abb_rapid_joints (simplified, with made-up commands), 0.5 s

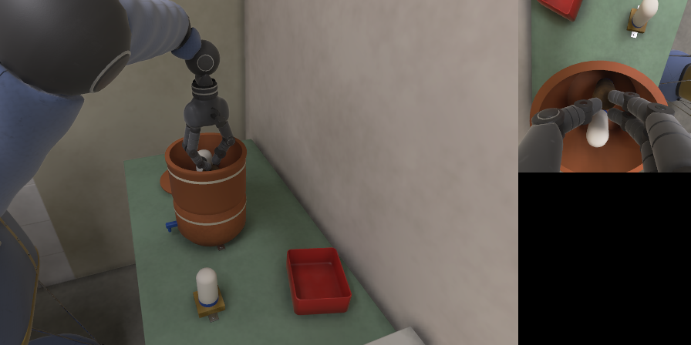R joints 140 17 -114 106 -69 43 -10, 663 13 272, 0 0 -100, -100 -10 0, 8, tips 0 -15 175, 15 14 177, -15 15 177. Torso joints 378. Base. Camera 477 -759 761, 32 76 -56, 92 -38 1
MoveAbsJ [139.7,17.3,-114.5,105.6,-69.4,42.8,-9.6], v10, fine, tool0;
g_MoveTo 7.9;
Set_thumb [0.0,-15.5,175.1];
Set_index [15.2,14.5,177.1];
Set_middle [-15.2,15.3,176.9];
Set_torso [377.7];
Set_base [0.0,0.0,0.0];

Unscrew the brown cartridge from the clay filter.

MoveAbsJ [135.7,18.4,-109.1,104.7,-75.8,40.6,44.3], v50, fine, tool0;
g_MoveTo 11.0;
Set_thumb [0.0,-17.8,176.6];
Set_index [15.2,15.8,178.5];
Set_middle [-15.2,15.8,178.4];
Set_base [0.0,0.1,0.0];
